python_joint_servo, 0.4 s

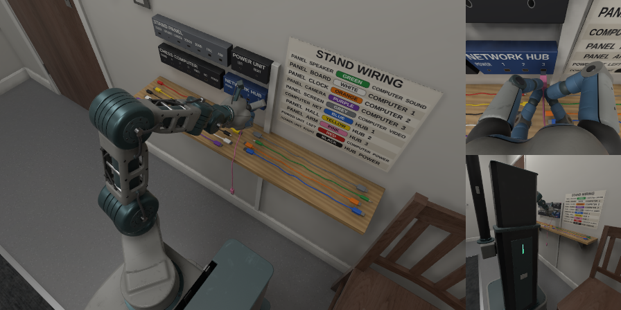R joints 35 62 7 128 -6 -11 129, 172 -606 927, 1 -83 -56, -72 38 -58, 8, tips 0 -13 158, 21 0 125, 0 14 159, -14 0 159. Torso joints 482. Base. Camera -240 56 1693, 36 -49 -80, -81 -59 0
arm.servo_j([0.609, 1.076, 0.121, 2.232, -0.103, -0.187, 2.259])
arm.gripper.move(0.008)
arm.move_thumb(0.000, -0.013, 0.158)
arm.move_index(0.021, 0.000, 0.125)
arm.move_middle(0.000, 0.014, 0.159)
arm.move_ring(-0.014, 0.000, 0.159)
torso.move(0.482)
base.move(0.000, 0.000, 0.000)

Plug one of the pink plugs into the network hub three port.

arm.servo_j([0.618, 1.059, 0.146, 2.196, -0.095, -0.173, 2.267])
arm.gripper.move(0.000)
arm.move_thumb(0.000, -0.014, 0.157)
arm.move_middle(0.000, 0.005, 0.156)
arm.move_ring(-0.004, 0.000, 0.155)
